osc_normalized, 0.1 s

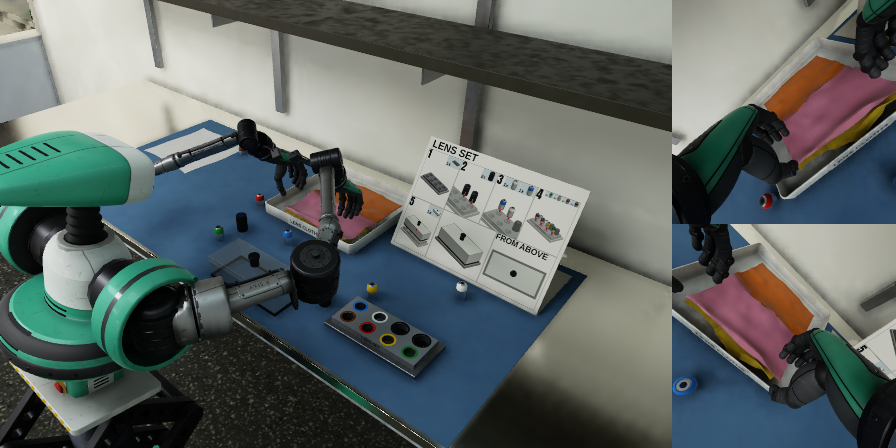R 653 -102 87, -13 3 -99, 98 17 -12, 44, tips 15 18 124, 21 77 125, 4 78 125, -13 78 122, -27 80 109. L 674 84 92, 4 -3 -100, -99 16 -4, 40, tips 15 -20 124, 21 -74 125, 4 -74 125, -13 -75 121, -28 -76 109. Base. Camera -289 -949 906, 62 56 -55, 67 -75 0

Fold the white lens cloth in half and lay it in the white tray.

[0.029, -0.010, 0.014, 0.006, -0.054, 0.000, 0.13, 0.000, 0.000, 0.000, 0.000, 0.000, 0.000, 0.000, -0.006, 0.000, 0.000, 0.000, 0.000, 0.000, 0.000, 0.000, 0.000, 0.000, 0.000, 0.000, 0.000, 0.000, 0.17, 0.000, 0.000, 0.000, 0.000, 0.000, 0.000, 0.000, 0.000, 0.000, 0.000, 0.000, 0.000, 0.000, 0.000, 0.000, 0.000, 0.000, 0.000]
